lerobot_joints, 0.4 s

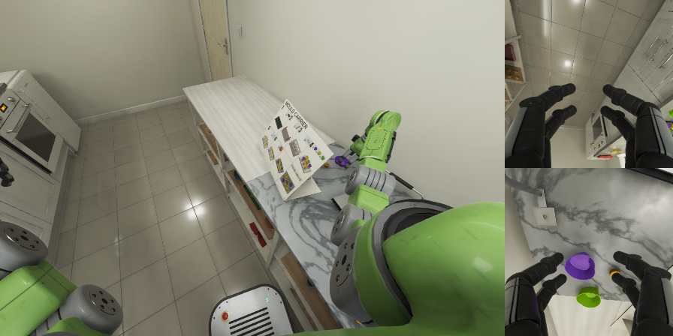R joints 49 48 22 33 147 117 -14, 523 -655 74, 17 -2 -98, -29 95 -7, 71, tips 18 -44 147, 18 43 147, -18 43 147, -18 -43 147. L joints 38 41 69 21 57 -144 -44, 555 563 325, 27 21 -94, -47 88 6, 38, tips 18 27 146, 18 -27 147, -18 -26 146, -18 26 146. Torso joints 698. Base. Head -17 49. Camera 109 -23 681, 63 -19 -76, -29 -96 0
{"right_j1.pos": 48.7, "right_j2.pos": 48.0, "right_j3.pos": 22.4, "right_j4.pos": 32.9, "right_j5.pos": 147.4, "right_j6.pos": 117.4, "right_j7.pos": -14.4, "right_grip.pos": 56, "right_thumb_x.pos": 18.4, "right_thumb_y.pos": -43.7, "right_thumb_z.pos": 146.8, "right_index_x.pos": 18.4, "right_index_y.pos": 43.4, "right_index_z.pos": 146.5, "right_middle_x.pos": -18.4, "right_middle_y.pos": 43.5, "right_middle_z.pos": 146.7, "right_ring_x.pos": -18.4, "right_ring_y.pos": -43.4, "right_ring_z.pos": 146.6, "left_j1.pos": 37.9, "left_j2.pos": 41.4, "left_j3.pos": 68.6, "left_j4.pos": 21.1, "left_j5.pos": 56.9, "left_j6.pos": -143.7, "left_j7.pos": -43.5, "left_grip.pos": 30, "left_thumb_x.pos": 18.4, "left_thumb_y.pos": 27.2, "left_thumb_z.pos": 146.4, "left_index_x.pos": 18.4, "left_index_y.pos": -27.0, "left_index_z.pos": 146.8, "left_middle_x.pos": -18.4, "left_middle_y.pos": -26.4, "left_middle_z.pos": 146.1, "left_ring_x.pos": -18.4, "left_ring_y.pos": 26.4, "left_ring_z.pos": 146.3, "t1.pos": 697.7, "forward.pos": 0.0, "left.pos": 0.0, "turn_left.pos": 0.0, "pan.pos": -16.9, "tilt.pos": 48.9}

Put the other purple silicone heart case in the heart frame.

{"right_j1.pos": 47.9, "right_j2.pos": 52.2, "right_j3.pos": 17.7, "right_j4.pos": 31.4, "right_j5.pos": 151.5, "right_j6.pos": 111.7, "right_j7.pos": -12.1, "right_grip.pos": 58, "right_thumb_x.pos": 18.4, "right_thumb_y.pos": -44.1, "right_thumb_z.pos": 146.8, "right_index_x.pos": 18.4, "right_index_y.pos": 44.5, "right_index_z.pos": 146.5, "right_middle_x.pos": -18.4, "right_middle_y.pos": 44.2, "right_middle_z.pos": 146.7, "right_ring_x.pos": -18.4, "right_ring_y.pos": -44.5, "right_ring_z.pos": 146.6, "left_j1.pos": 37.9, "left_j2.pos": 41.4, "left_j3.pos": 68.7, "left_j4.pos": 21.0, "left_j5.pos": 56.9, "left_j6.pos": -143.8, "left_j7.pos": -43.5, "left_grip.pos": 30, "left_thumb_x.pos": 18.4, "left_thumb_y.pos": 27.4, "left_thumb_z.pos": 146.5, "left_index_x.pos": 18.4, "left_index_y.pos": -26.7, "left_index_z.pos": 146.1, "left_middle_x.pos": -18.4, "left_middle_y.pos": -26.7, "left_middle_z.pos": 146.2, "left_ring_x.pos": -18.4, "left_ring_y.pos": 26.8, "left_ring_z.pos": 146.1, "t1.pos": 697.7, "forward.pos": 0.0, "left.pos": 0.0, "turn_left.pos": 0.0, "pan.pos": -16.9, "tilt.pos": 48.9}
